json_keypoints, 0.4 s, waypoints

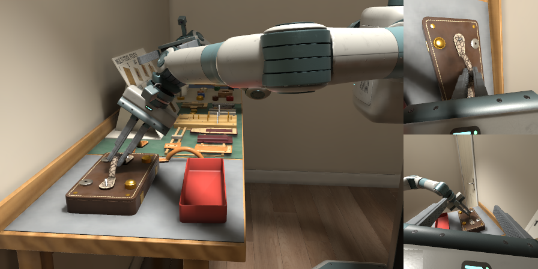R 711 -15 282, 24 97 -7, 93 -25 -26, 128. L 753 311 73, 56 7 -83, 83 2 56, 14. Base. Camera 456 1162 398, 11 -95 -29, -99 -11 0
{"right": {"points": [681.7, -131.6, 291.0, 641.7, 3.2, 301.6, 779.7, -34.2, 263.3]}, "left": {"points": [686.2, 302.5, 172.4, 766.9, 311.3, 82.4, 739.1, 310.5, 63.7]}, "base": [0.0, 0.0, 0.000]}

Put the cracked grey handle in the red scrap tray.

{"right": {"points": [681.6, -132.1, 291.0, 641.7, 2.7, 301.6, 779.7, -34.7, 263.5]}, "left": {"points": [672.8, 304.5, 200.8, 748.5, 312.5, 107.5, 732.0, 312.1, 96.3]}, "base": [0.8, 0.0, 0.000]}
